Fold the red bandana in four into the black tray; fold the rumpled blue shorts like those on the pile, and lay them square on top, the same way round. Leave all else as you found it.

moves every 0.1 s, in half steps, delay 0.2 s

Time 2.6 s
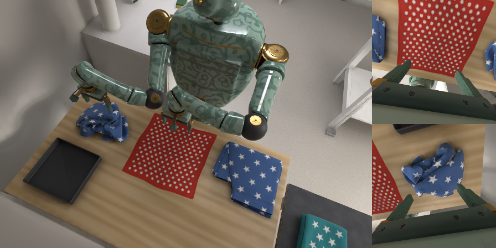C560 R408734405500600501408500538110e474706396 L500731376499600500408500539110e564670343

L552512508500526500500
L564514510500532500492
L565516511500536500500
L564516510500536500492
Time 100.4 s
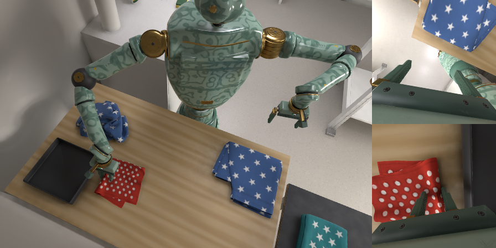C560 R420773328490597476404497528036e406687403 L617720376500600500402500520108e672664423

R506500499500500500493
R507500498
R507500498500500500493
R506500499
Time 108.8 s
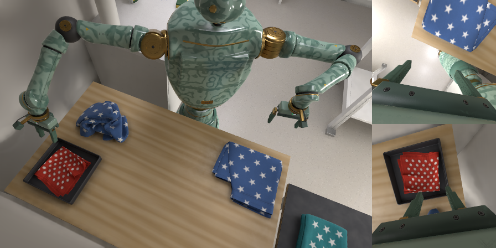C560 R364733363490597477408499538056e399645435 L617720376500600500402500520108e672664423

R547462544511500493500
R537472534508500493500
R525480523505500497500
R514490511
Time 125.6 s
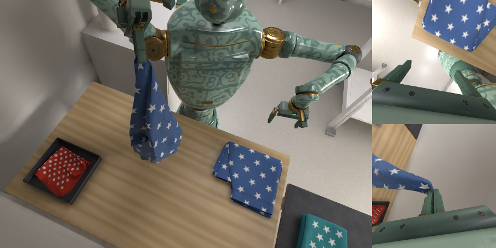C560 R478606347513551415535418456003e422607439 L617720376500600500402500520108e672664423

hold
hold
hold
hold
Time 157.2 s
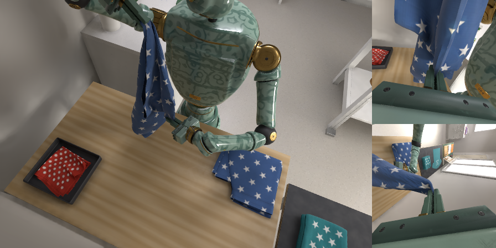C560 R478605382569550448555417493003e408628451 L490710374429525566568500573003e594718361

hold
hold
hold
hold
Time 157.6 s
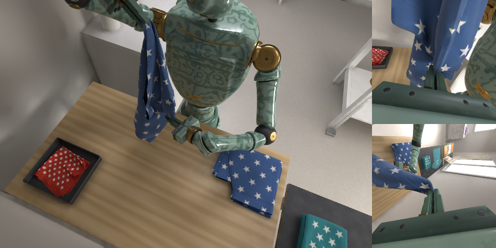C560 R478605382569550448555417493003e408628451 L490710374429525566568500573003e594718361

hold
hold
hold
hold
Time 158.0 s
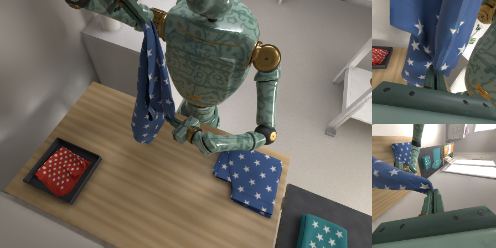C560 R478605382569550448555417493003e408628451 L490710374429525566568500573003e594718361

hold
hold
hold
hold
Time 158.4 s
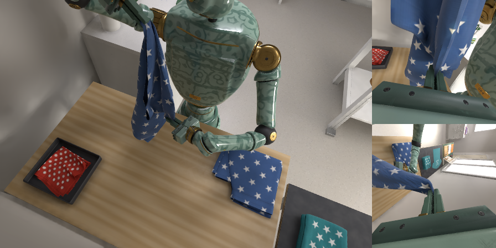C560 R478605382569550448555417493003e408628451 L490710374429525566568500573003e594718361

hold
R491496505501506498500 L514490496494496498500
R480494509501512498500 L529480490487494497500
R470494515502516497500 L544468483479492494500
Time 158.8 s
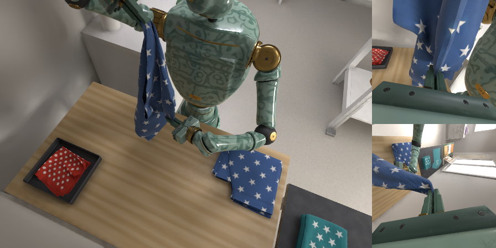C560 R477605382569550447555417492003e408628452 L491709374428527564567501574003e596717361

R462496516504520495500 L552460480475488493500
R459498516504524495500 L554454477473488492500
R460500515504524498500 L551450477473488492500
R463502514504522498500 L550448478472488493500
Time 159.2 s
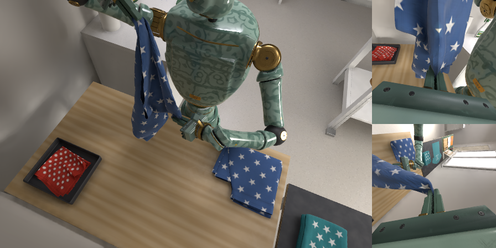C560 R470604385563549440551415484003e406629459 L500703370425539554562510578003e607708356

R464504513502524497500 L550446478472486493500
R466506514504524495500 L547444479473486492500
R469508514504522495500 L546442480473488492500
R469510511504522495500 L543440481473488492500
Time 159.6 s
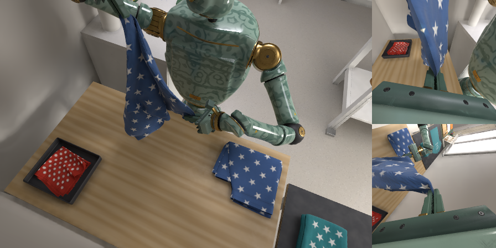C560 R461605388551550430544415472003e405631466 L512690364423555534553524581003e617695353

R470512509505524497500 L542440482473488492500
R473514509504524498500 L542438482472488493500
R475516509502524497500e495514516 L539436483472486493500
R477516510504524495500 L536434483473486492500
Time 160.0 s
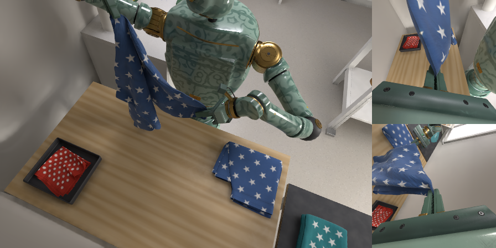C560 R455608390541551424537415463003e404633472 L520678361425563517548536580003e624681351

R477518507504522495500 L535434484473486492500
R479518507504522495500 L534432486474488495500
R482520506505524497500 L532430485474488495500
R483522505504524498500 L531428486473486492500
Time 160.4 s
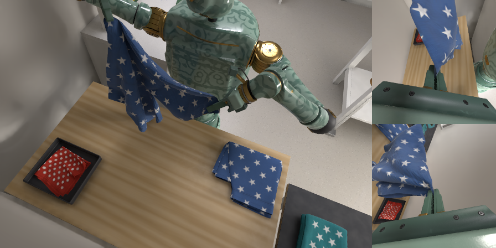C560 R450612391529551419527415456003e403636476 L528664357428569496542550576003e627667351

R485524503502522497500 L527428488473486492500
R486524504504522495500 L524426489472486493500
R489526504504524495500 L524426489472486493500
R493526502502524497500 L523426490473486492500
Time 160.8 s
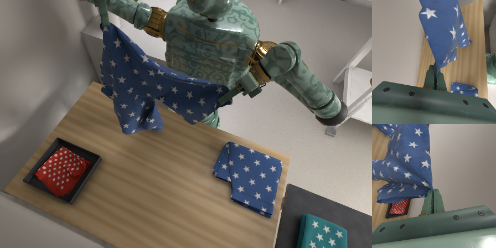C560 R446618392514553417515416449003e403637478 L535646354434569472538564567003e626652352

R496528499504522498500 L522422492472486493500
R496528499505522497500 L517420491471486492500
R496528499504524495500 L513422493472486493500e477440513
R498526499502522497500 L511428496475488493500
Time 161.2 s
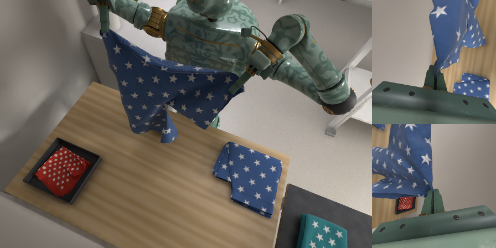C560 R445623392502555417506417445003e403637479 L540632352441566454536573558003e624638354

R502524497502518497500 L508438496478490495500
R504518498502512497500 L507452498482492496500
R504514498501510498500 L506466499487494497500
L502482501
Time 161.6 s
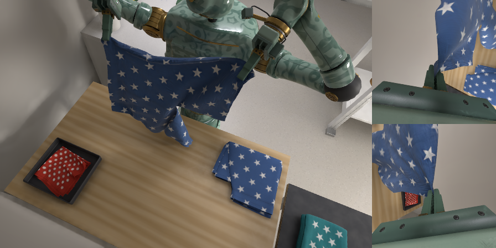C560 R445629391492557418495418443003e404635479 L542617351448559438535580548003e620628358

hold
hold
hold
hold
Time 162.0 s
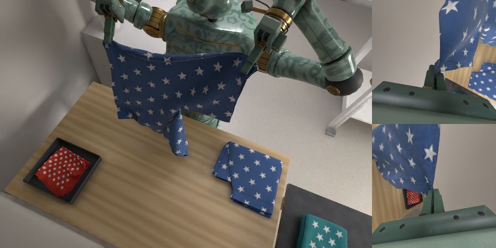C560 R445630391489557419493418443003e404635478 L542614351450557435535582545003e620626358

hold
hold
hold
hold
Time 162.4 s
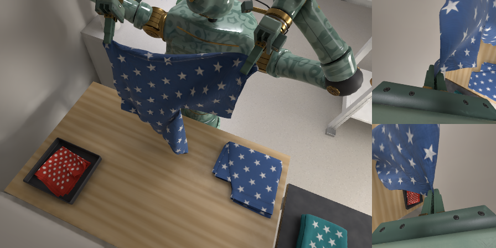C560 R445630391489557419493418443003e404635478 L542614351450557435535582546003e620626358

hold
hold
hold
hold
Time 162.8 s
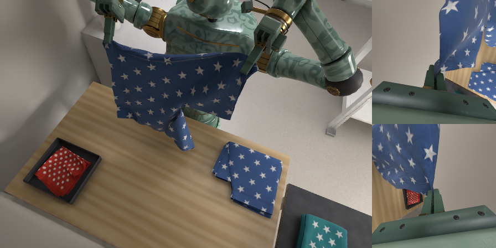C560 R445630391489557419493418443003e404635478 L542614351450557435535582546003e620626358

hold
hold
hold
hold
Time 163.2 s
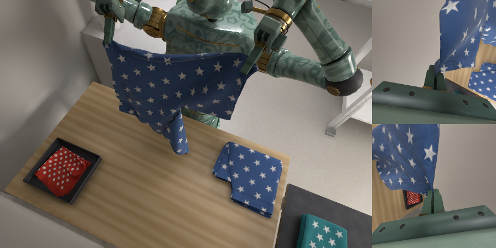C560 R445630391489557419493418443003e404635478 L542614351450557435535582546003e620626358

hold
hold
hold
hold
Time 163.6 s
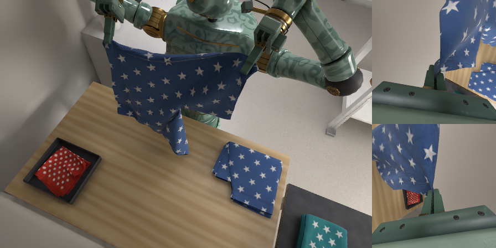C560 R445630391489557419493418443003e404635478 L542614351450557435535582546003e620626358

hold
hold
hold
hold
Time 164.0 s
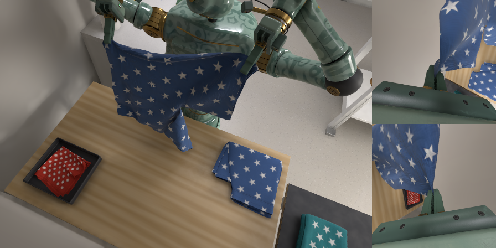C560 R445630391489557419493418443003e404635478 L542614351450557435535582546003e620626358

hold
hold
hold
hold
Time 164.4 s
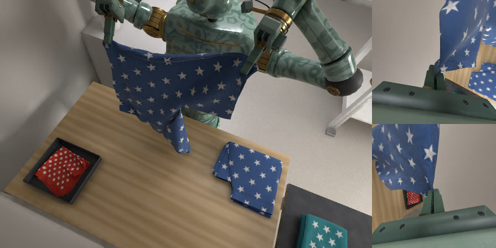C560 R445630391489557419493418443003e404635478 L542614351450557435535582546003e620626358

hold
hold
hold
hold
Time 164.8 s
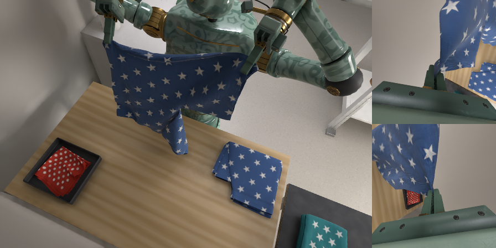C560 R445630391489557419493418443003e404635478 L542614351450557435535582546003e620626358

hold
hold
hold
hold
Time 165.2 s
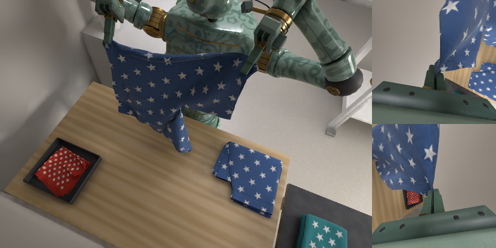C560 R445630391489557419493418443003e404635478 L542614351450557435535582546003e620626358

hold
hold
hold
hold
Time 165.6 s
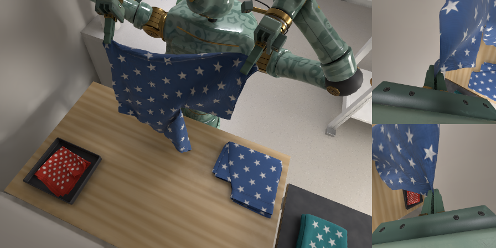C560 R445630391489557419493418443003e404635478 L542614351450557435535582546003e620626358

hold
hold
hold
hold
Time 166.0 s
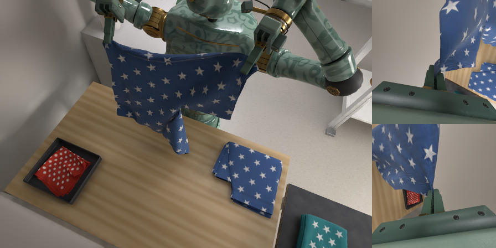C560 R445630391489557419493418443003e404635478 L542614351450557435535582546003e620626358

hold
hold
hold
hold
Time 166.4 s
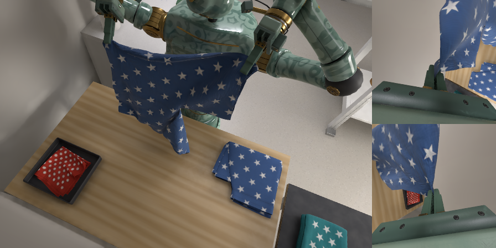C560 R445630391489557419493418443003e404635478 L542614351450557435535582546003e620626358

hold
hold
hold
hold
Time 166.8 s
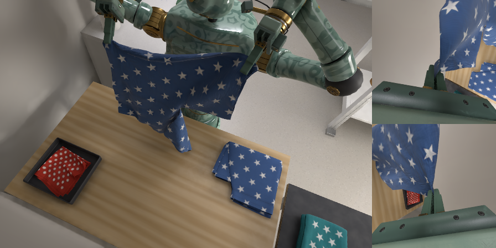C560 R445630391489557419493418443003e404635478 L542614351450557435535582546003e620626358

hold
hold
hold
hold
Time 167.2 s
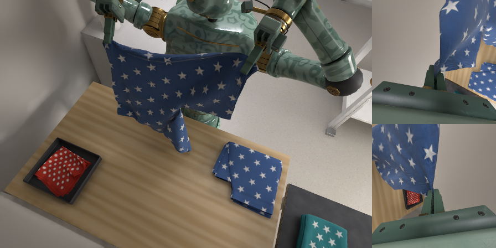C560 R445630391489557419493418443003e404635478 L542614351450557435535582546003e620626358

hold
hold
hold
R503500502501500498500 L503500500
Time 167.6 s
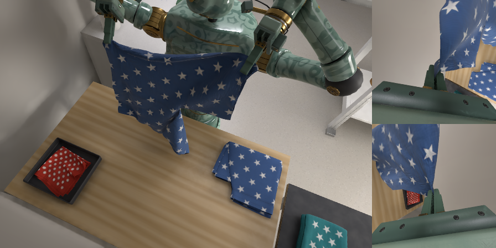C560 R445630391489557419493418443003e404635478 L542614351450557435535582546003e620626358

R513506500504504495500e501492488 L512504497502496501500
R522514497508510493500e506478479 L525510497506492502500
R534524496510514490500 L535518497510486503500
R540534498514518486500 L542524498513480506500
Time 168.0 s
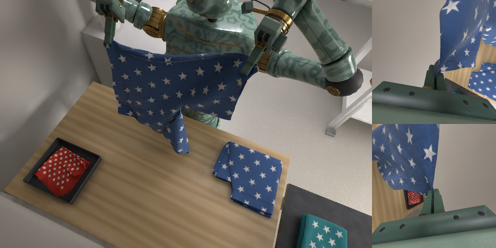C560 R447632391488560421489420441003e405632476 L544616350452558435533581548003e622627359

R536540503515520484500 L540530501513478506500
R528544507515520484500 L533532506515480504500
R520548510517518485500 L523536510516482502500
R512550517520512485500e501496488 L514538514517486501500
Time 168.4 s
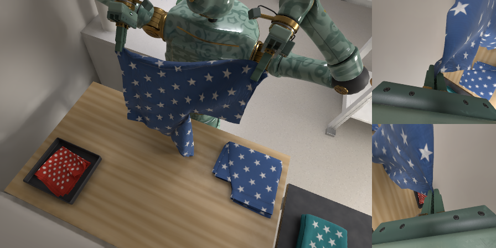C560 R454639390485568428474427437003e409624472 L552621350458562434523578559003e629629363

R503550522524506486500 L507540521517492498500
R496554528526500487500 L500540528517498495500
R492554529526496490500 L495542529518502494500
R489554527526496490500 L490544525516504492500
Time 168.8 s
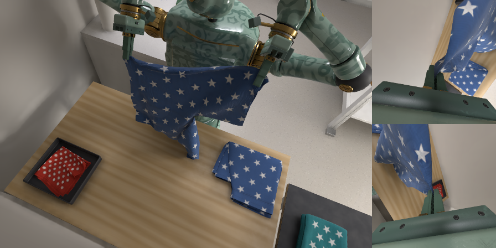C560 R456652395489581443461443427003e408626471 L554631354464571440518569570003e632629365

R481552521523496490500 L485544522515504494500
R476552517522496492500 L481546518517502495500
R474550517521498493500e481540505 L475546516517502495500
R472546519518498494500 L471548518515502494500
